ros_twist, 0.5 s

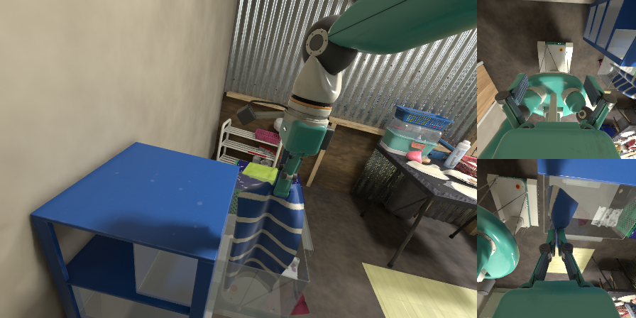R 220 -466 1045, -1 1 -100, 14 -99 -1, 3. L 439 -7 1212, 0 0 -100, 0 -100 0, 96. Camera 298 -130 1257, 3 -88 -47, -97 -13 19

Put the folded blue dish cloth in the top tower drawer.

right_twist: {linear: {x: 0.007, y: -0.050, z: -0.184}, angular: {x: -0.07, y: 0.05, z: -0.01}}
right_gripper: {position: 0.000}
left_twist: {linear: {x: 0.000, y: 0.000, z: 0.000}, angular: {x: 0.00, y: 0.00, z: 0.00}}
left_gripper: {position: 0.096}
